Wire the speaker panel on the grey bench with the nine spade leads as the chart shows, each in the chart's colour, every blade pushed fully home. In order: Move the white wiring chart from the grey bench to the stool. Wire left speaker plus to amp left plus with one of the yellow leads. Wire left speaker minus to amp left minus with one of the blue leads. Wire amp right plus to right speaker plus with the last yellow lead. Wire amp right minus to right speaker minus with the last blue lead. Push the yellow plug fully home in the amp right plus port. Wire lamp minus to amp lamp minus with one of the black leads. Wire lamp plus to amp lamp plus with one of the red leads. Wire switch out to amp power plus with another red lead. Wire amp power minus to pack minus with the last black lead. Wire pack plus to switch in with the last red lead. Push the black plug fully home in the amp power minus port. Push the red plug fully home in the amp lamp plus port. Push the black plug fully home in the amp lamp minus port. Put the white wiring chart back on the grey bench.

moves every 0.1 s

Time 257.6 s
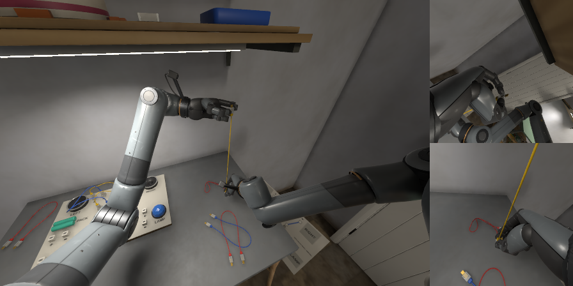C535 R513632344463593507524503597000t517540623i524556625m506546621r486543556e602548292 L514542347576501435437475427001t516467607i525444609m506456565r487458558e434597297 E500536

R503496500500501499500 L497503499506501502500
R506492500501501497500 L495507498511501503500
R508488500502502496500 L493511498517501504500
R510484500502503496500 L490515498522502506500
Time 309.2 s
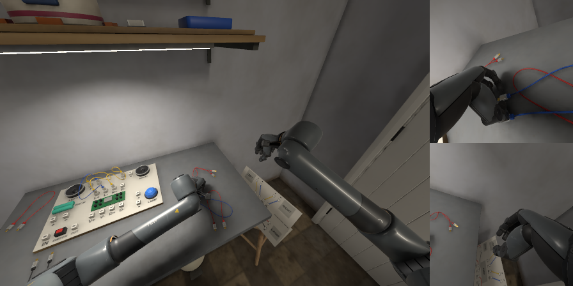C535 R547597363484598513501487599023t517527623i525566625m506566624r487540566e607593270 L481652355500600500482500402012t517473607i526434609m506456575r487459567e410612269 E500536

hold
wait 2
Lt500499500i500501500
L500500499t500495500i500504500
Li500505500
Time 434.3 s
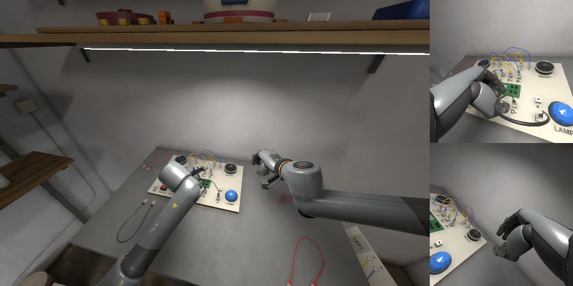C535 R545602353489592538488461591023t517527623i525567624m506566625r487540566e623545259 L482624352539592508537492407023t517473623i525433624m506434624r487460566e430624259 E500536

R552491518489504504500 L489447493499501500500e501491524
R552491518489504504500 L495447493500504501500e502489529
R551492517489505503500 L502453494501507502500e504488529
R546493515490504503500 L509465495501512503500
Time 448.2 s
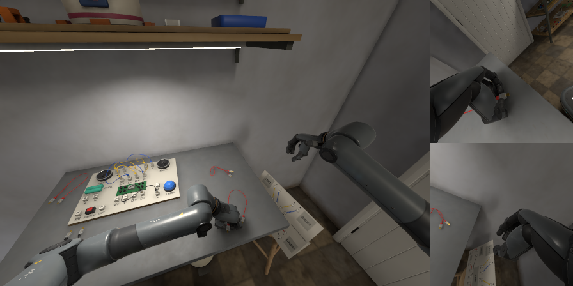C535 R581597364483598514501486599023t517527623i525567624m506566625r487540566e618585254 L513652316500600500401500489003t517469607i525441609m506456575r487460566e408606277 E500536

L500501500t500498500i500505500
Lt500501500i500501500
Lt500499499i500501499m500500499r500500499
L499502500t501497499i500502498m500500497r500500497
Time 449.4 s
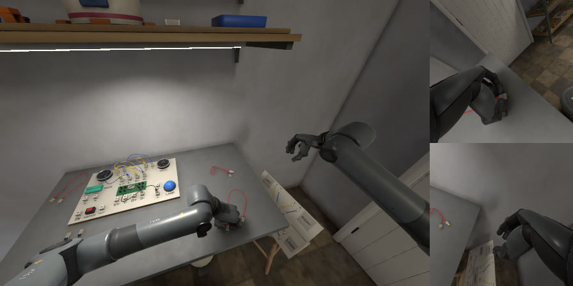C535 R581597364483598514501486599028t517525623i526569624m506569625r487540566e618585254 L513652316500600500401500489001t517468607i525444609m506456567r487459559e408606277 E500536

L499488501501500499500
L499479502500500498500
L498468505500500496500
R498501500 L498459508501500494500
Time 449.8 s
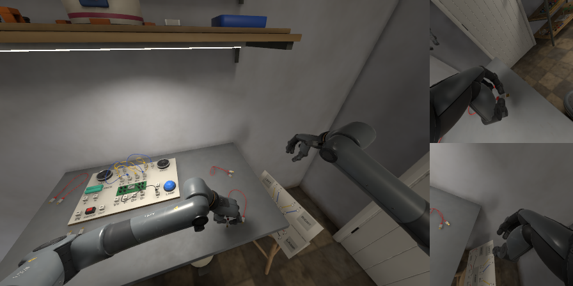C535 R581597364483598514501486599028t517525623i526569624m506569625r487540566e618585254 L512641318504600501401504489001t517468607i525444609m506456566r487459558e406604278 E500536

R494504501501498502500 L497449512502500491500
R488507501501496504500 L496443514502499489500
R480513502502494506500 L495441516501499488500
R471518504503492509500 L495440516501499488500
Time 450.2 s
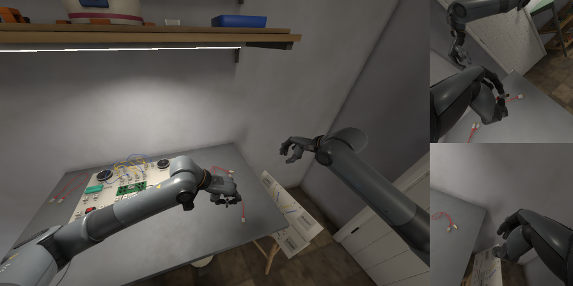C535 R574601365475596515495484599028t517525623i526569624m506569625r487540566e617588254 L511616324520598503403521488001t517468607i525444609m506456566r487459558e402598280 E500536

R465523505504490511500 L496440516502500488500
R461526505504489512500 L496440516502500488500
R459527506505488513500 L495439516502499488500
R459526506505488513500 L495441517501499488500t500496499i500504498m500499499r500499499
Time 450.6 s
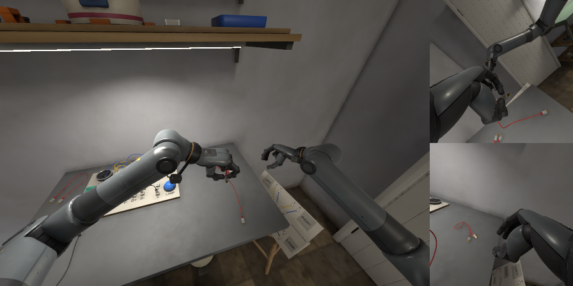C535 R558610367458590515483477596028t517525623i526569624m506569625r487540566e611598255 L510593330535593506407536488000t518467607i525445609m506456566r487459558e400592284 E500536

R459527506505488513500 L495442521501499487500
R459526506504488513500 L494445525502499487500
R459527506504488513500 L493447529502499487500
R461525506505489513500 L493451530502499487500
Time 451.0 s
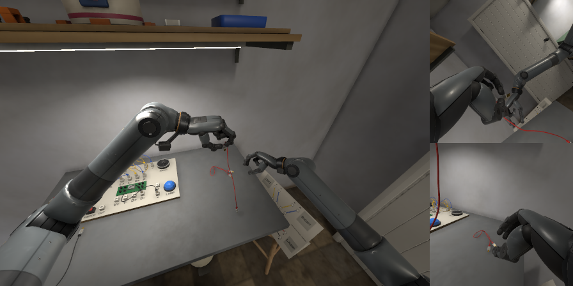C535 R538623370438578510471465589028t517525623i526569624m506569625r487540566e602605259 L508566343554584509417555488001t517467608i525445609m506455565r487458558e403588289 E500536

R465523505504490512500 L493456529502499487500
R471519504503492509500 L494464524502499489500
R480513503502495506500 L496475517501500493500
R487507502502497504500 L498485510501500496500
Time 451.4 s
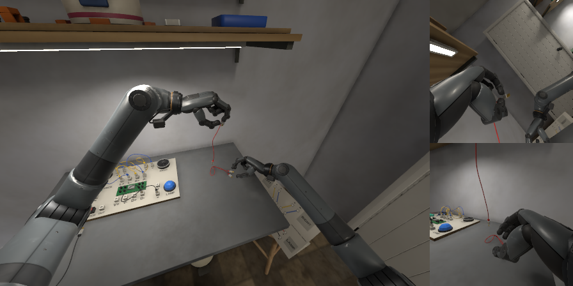C535 R527630372428569506467458584028t517525623i526569624m506569625r487540566e594610263 L507552351564576510425565488001t517467608i525445609m506455565r487458558e408585294 E500536

R495503500501498502500 L500493504
R499501499 L500498501500499499500
hold
R500500500
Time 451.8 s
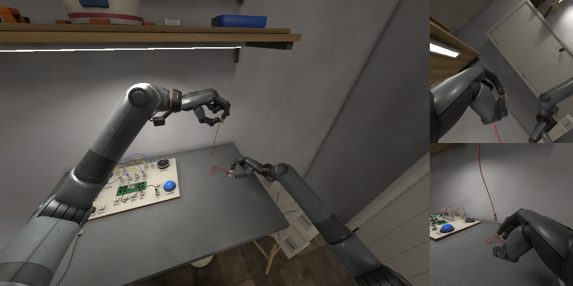C535 R525631372427568506466456583028t517525623i526569624m506569625r487540566e592611264 L506551353566574511426567488001t517467608i525445609m506455565r487458558e408585295 E500536

hold
hold
hold
hold
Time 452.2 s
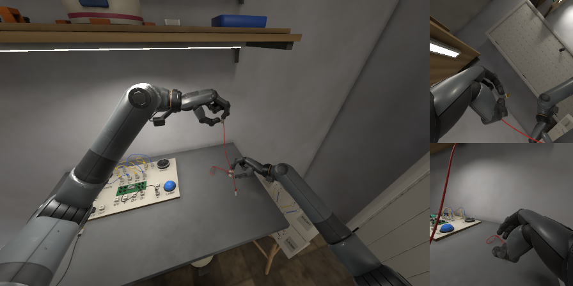C535 R525631372427568506466456583028t517525623i526569624m506569625r487540566e592611264 L506551353566575511426567488001t517467608i525445609m506455565r487458558e408585295 E500536

hold
hold
hold
hold
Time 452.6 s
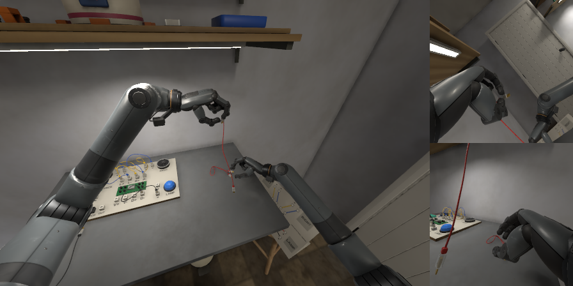C535 R525631372427568506466456583028t517525623i526569624m506569625r487540566e592611264 L506551353566575511426567488001t517467608i525445609m506455565r487458558e408585295 E500536

hold
hold
hold
hold
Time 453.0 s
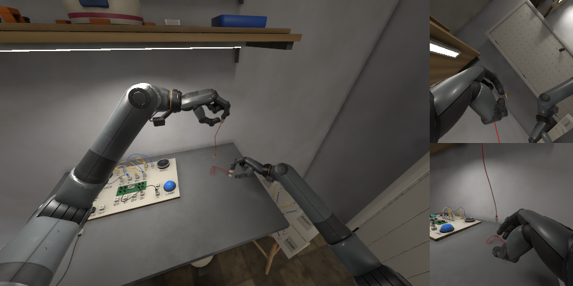C535 R525631372427568506466456583028t517525623i526569624m506569625r487540566e592611264 L506551353566575511426567488001t517467608i525445609m506455565r487458558e408585295 E500536

hold
hold
hold
hold
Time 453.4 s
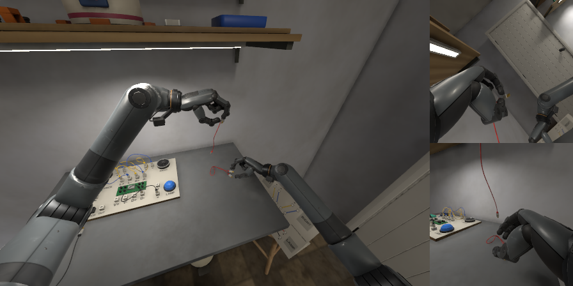C535 R525631372427568506466456583028t517525623i526569624m506569625r487540566e592611264 L506551353566575511426567488001t517467608i525445609m506455565r487458558e408585295 E500536

hold
hold
hold
hold
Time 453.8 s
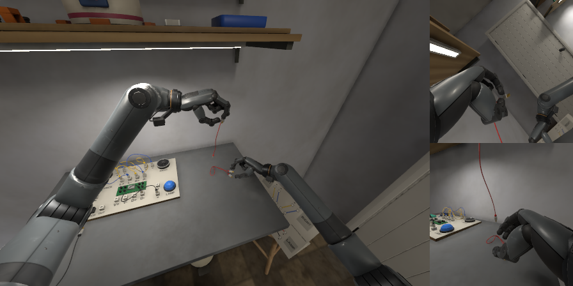C535 R525631372427568506466456583028t517525623i526569624m506569625r487540566e592611264 L506551353566575511426567488001t517467608i525445609m506455565r487458558e408585295 E500536

hold
hold
hold
hold
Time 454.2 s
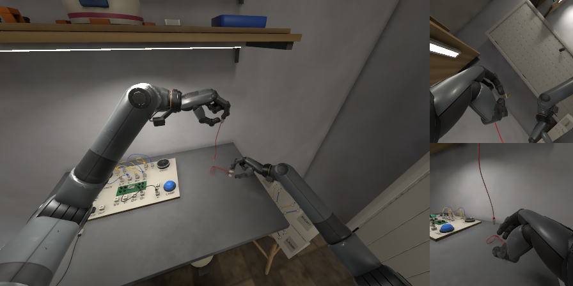C535 R525631372427568506466456583028t517525623i526569624m506569625r487540566e592611264 L506551353566575511426567488001t517467608i525445609m506455565r487458558e408585295 E500536

hold
hold
hold
hold
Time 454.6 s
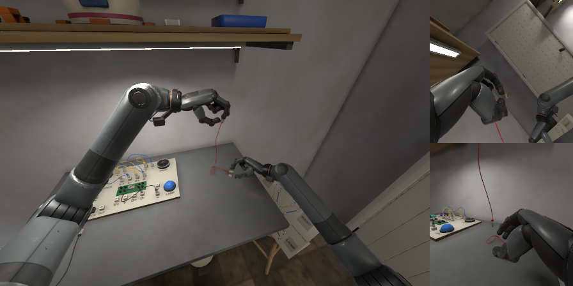C535 R525631372427568506466456583028t517525623i526569624m506569625r487540566e592611264 L506551353566575511426567488001t517467608i525445609m506455565r487458558e408585295 E500536

hold
hold
hold
hold
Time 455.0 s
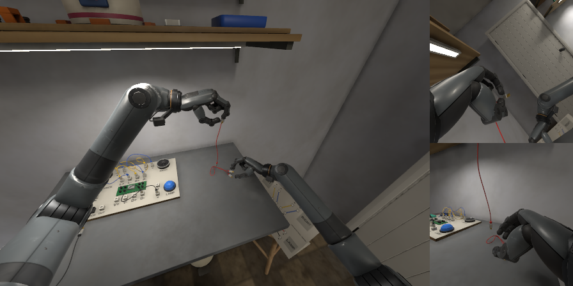C535 R525631372427568506466456583028t517525623i526569624m506569625r487540566e592611264 L506551353566575511426567488001t517467608i525445609m506455565r487458558e408585295 E500536

hold
hold
hold
hold
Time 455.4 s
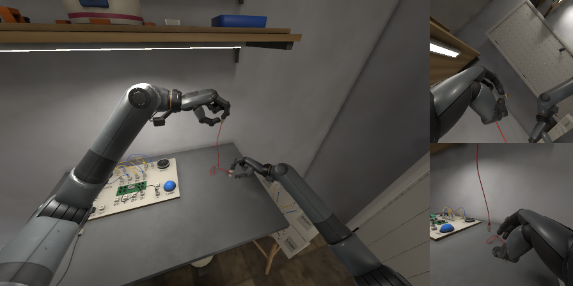C535 R525631372427568506466456583028t517525623i526569624m506569625r487540566e592611264 L506551353566575511426567488001t517467608i525445609m506455565r487458558e408585295 E500536

hold
hold
hold
hold
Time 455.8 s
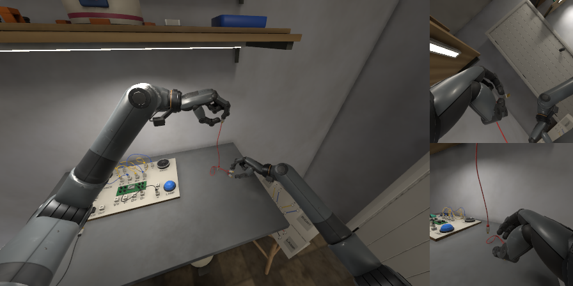C535 R525631372427568506466456583028t517525623i526569624m506569625r487540566e592611264 L506551353566575511426567488001t517467608i525445609m506455565r487458558e408585295 E500536

hold
hold
hold
hold
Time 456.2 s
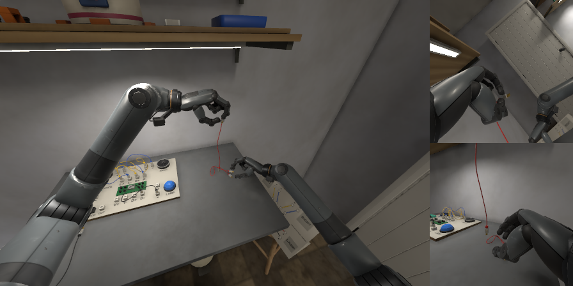C535 R525631372427568506466456583028t517525623i526569624m506569625r487540566e592611264 L506551353566575511426567488001t517467608i525445609m506455565r487458558e408585295 E500536

hold
hold
hold
hold
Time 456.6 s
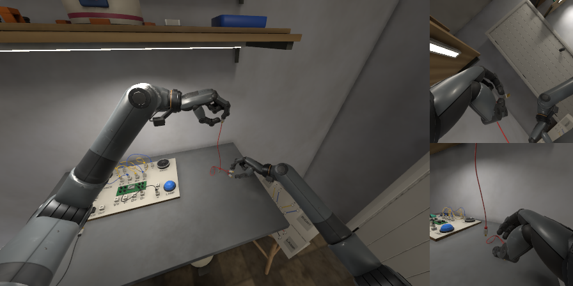C535 R525631372427568506466456583028t517525623i526569624m506569625r487540566e592611264 L506551353566575511426567488001t517467608i525445609m506455565r487458558e408585295 E500536

hold
hold
hold
hold
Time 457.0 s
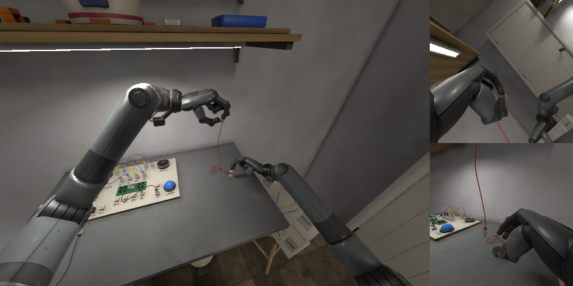C535 R525631372427568506466456583028t517525623i526569624m506569625r487540566e592611264 L506551353566575511426567488001t517467608i525445609m506455565r487458558e408585295 E500536

hold
hold
hold
hold
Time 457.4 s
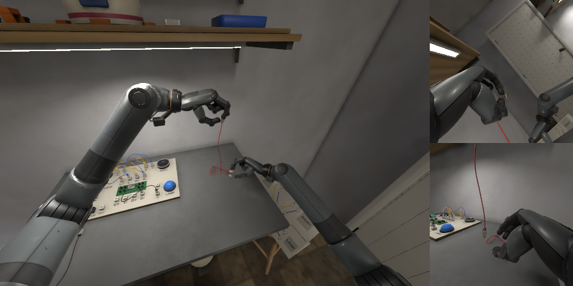C535 R525631372427568506466456583028t517525623i526569624m506569625r487540566e592611264 L506551353566575511426567488001t517467608i525445609m506455565r487458558e408585295 E500536

hold
hold
hold
hold
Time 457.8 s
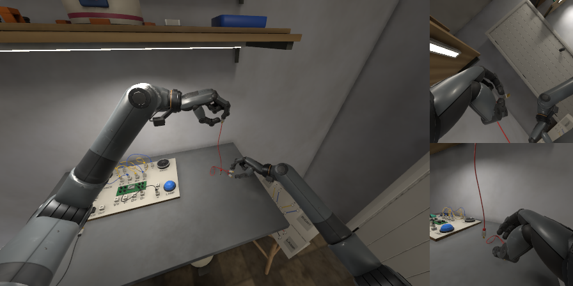C535 R525631372427568506466456583028t517525623i526569624m506569625r487540566e592611264 L506551353566575511426567488001t517467608i525445609m506455565r487458558e408585295 E500536

hold
hold
hold
hold
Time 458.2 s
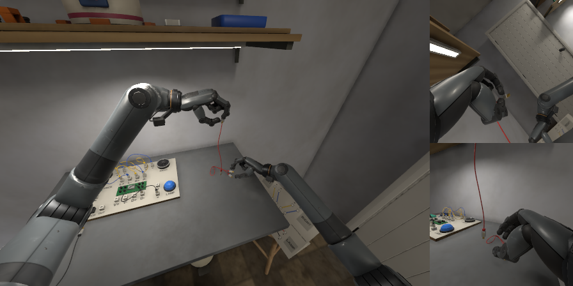C535 R525631372427568506466456583028t517525623i526569624m506569625r487540566e592611264 L506551353566575511426567488001t517467608i525445609m506455565r487458558e408585295 E500536

hold
hold
hold
hold
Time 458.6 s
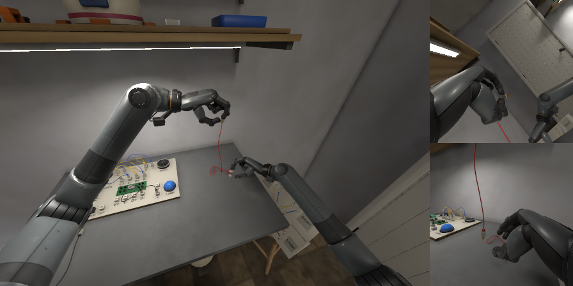C535 R525631372427568506466456583028t517525623i526569624m506569625r487540566e592611264 L506551353566575511426567488001t517467608i525445609m506455565r487458558e408585295 E500536

R499500500498502498500
R498499501496505497500
R496499502493508495500
R494499503490511492500
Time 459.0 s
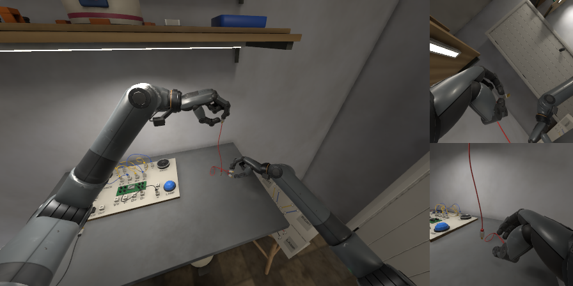C535 R524631373432573506471465589028t517525623i526569624m506569625r487540566e594610264 L506551353566575511426567488001t517467608i525445609m506455565r487458558e408585295 E500536

R493498504487514489500
R492497505486516488500
R491498505485517488500
R491498505485518488500
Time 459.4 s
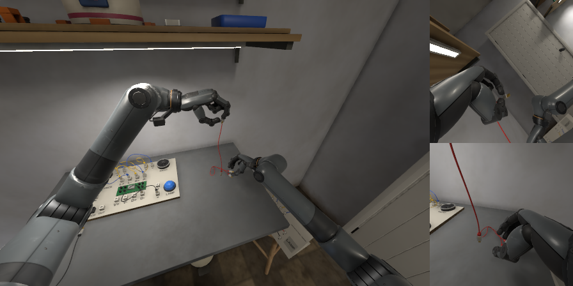C535 R522630375446584503490490599028t517525623i526569624m506569625r487540566e590610268 L506551353566575511426567488001t517467608i525445609m506455565r487458558e408585295 E500536

R490498503487516489500
R488498502489513491500
R485499498492509493500
R484499495495506495500
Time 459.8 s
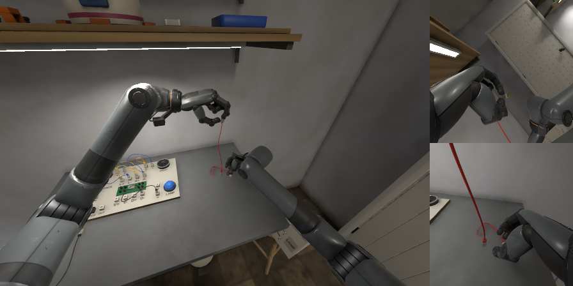C535 R517630374457590499507504600028t517525623i526569624m506569625r487540566e583610275 L506551353566575511426567488001t517467608i525445609m506455565r487458558e408585295 E500536

R484499493
R484499492
R488500494
R492500496
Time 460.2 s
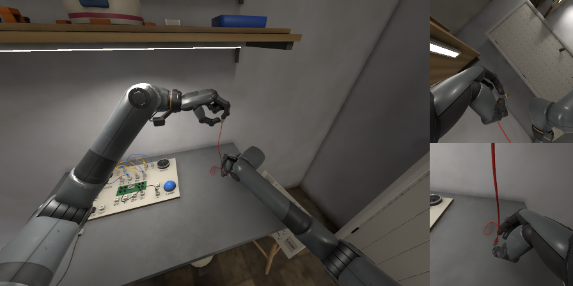C535 R511630372458591499508505600028t517525623i526569624m506569625r487540566e579611277 L506551353566575511426567488001t517467608i525445609m506455565r487458558e408585295 E500536

hold
hold
hold
R499500498
R498500497
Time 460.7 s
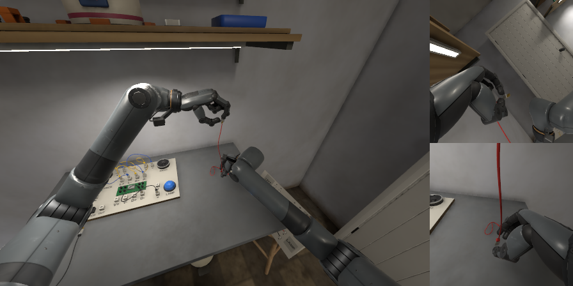C535 R510630372458591499508505600028t517525623i526569624m506569625r487540566e579611277 L506551353566575511426567488001t517467608i525445609m506455565r487458558e408585295 E500536

R498500497
R498500497
hold
hold
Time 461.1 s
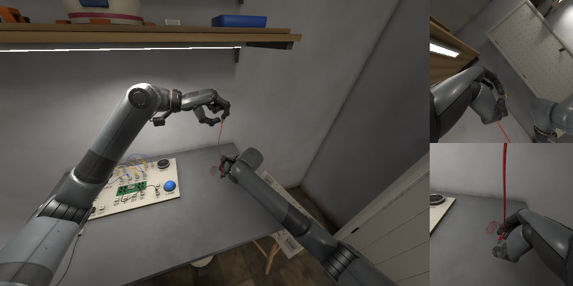C535 R509630370458591499508505600028t517525623i526569624m506569625r487540566e579612276 L506551353566575511426567488001t517467608i525445609m506455565r487458558e408585295 E500536

hold
R502499500
R503499500
hold
hold
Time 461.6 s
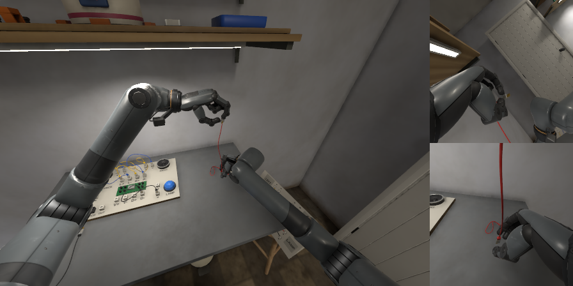C535 R510630370458591499508505600028t517525623i526569624m506569625r487540566e579611276 L506551353566575511426567488001t517467608i525445609m506455565r487458558e408585295 E500536

R500500500
hold
Rt500503500i500498500m500497500
Rt500505500i500496500m500495500
Rt500505500i500496500m500495500
Rt500504500i500496500m500495500
Rt500504500i500496500m500495500
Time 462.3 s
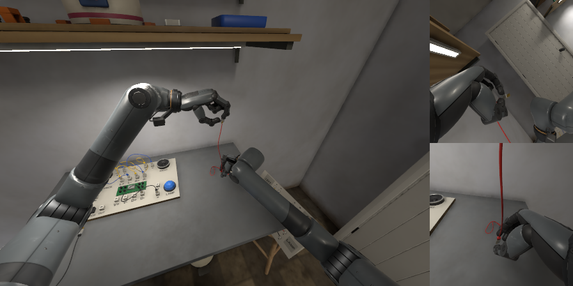C535 R510630370458591499508505600018t517530623i525565624m506564625r487540566e579611276 L506551353566575511426567488001t517467608i525445609m506455565r487458558e408585295 E500536

Rt500504500i500496500m500495500
Rt500504500i500496500m500495500
Rt500504500i500495500m500495500
Rt500504500i500495500m500495500
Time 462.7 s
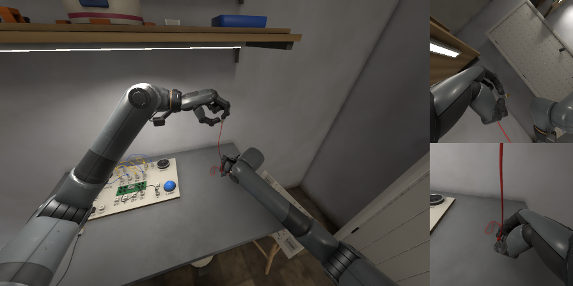C535 R510630370458591499508505600009t517534623i525561625m506558625r487540566e579611276 L506551353566575511426567488001t517467608i525445609m506455565r487458558e408585295 E500536

Rt500504500i500495500m500495500 Lt501495498i500503499
Rt500504500i500495500m500495500
Rt500502499i500499499m500499499
Rt502512495i500494497m500495496r500500499
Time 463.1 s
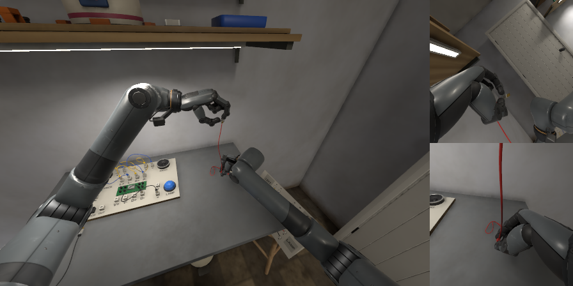C535 R510630370458591499508505600001t516537624i524557625m506552625r487540566e579611276 L506551353566575511426567488000t517467607i525445610m506455565r487458558e408585295 E500536

Rt503522490i499489495m500492494r500500497
Rt504526488i499486494m500490494
Rt504522490i499485494r500500497
Rr500500497
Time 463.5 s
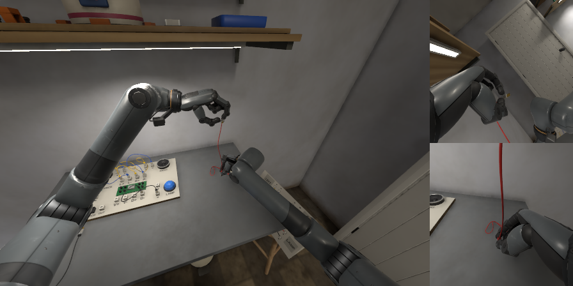C535 R510630370458591499508505600000t516541622i524557625m506548621r487540563e579611276 L506551353566575511426567488000t517467607i525445610m506455565r487458558e408585295 E500536

Ri499484494
Rr500500497
Ri499483493
Rm500493497r500501497
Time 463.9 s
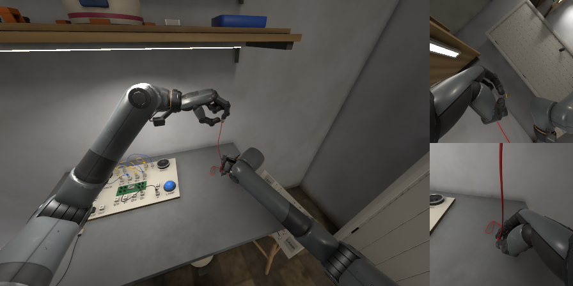C535 R510630370458591499508505600000t516541622i524557625m506547621r487540560e579611276 L506551353566575511426567488000t517467607i525445610m506455565r487458558e408585295 E500536

R502497500500501499500 L498503500
R504492500500502498500 L496507501499499501500
R508485499501504496500t504522491r500501499 L492513502497498502500
R511478498502505495500 L488520502496497503500
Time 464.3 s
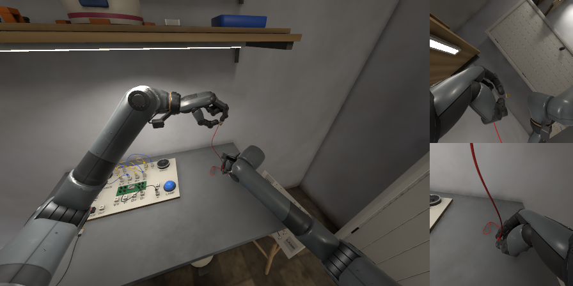C535 R512626370461592501511504599000t516541622i524557625m506547622r487542558e579611277 L505554353564576511426565486000t517467607i525445610m506455565r487458558e407586293 E500536

R515472498503506493500 L484527503496496504500
R518466499504507492500 L481531505495495505500
R519464499504507491500t505523490i499482493m500492496r500501499 L479533505494494505500
R519464498503508491500 L480534505494494505500
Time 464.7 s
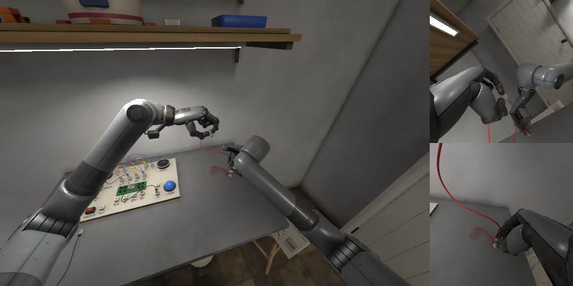C535 R520613370472595509521497598000t516541622i524557625m506547622r486542557e582607280 L497567355559580509423559475000t517467607i525445610m506455565r487458558e402590287 E500536

R518464498504508491500 L481534505494494505500
R518464499504508491500 L482533505494494505500i500505497
R514464499503507491500i498481492 L487534505494494505500
R508464499503507491500 L494534506494495505500
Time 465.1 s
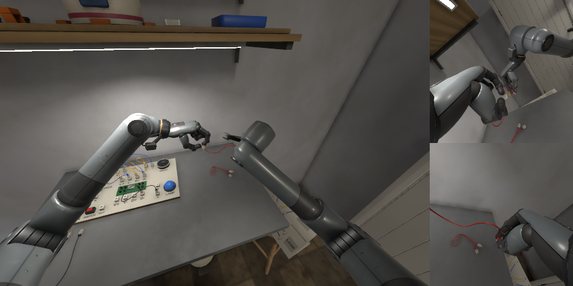C535 R528597370486598517532488594000t516541623i524557625m506546622r486543556e582602286 L489582357552585507422551463000t517467607i525445610m506455565r487458558e398592282 E500536

R501465499504508490500e494479522 L501534506494495505500
R496465499504508490500 L508534505494494505500
R494464499504508491500 L513534505494494505500
R492464499503508491500 L515533505494494505500
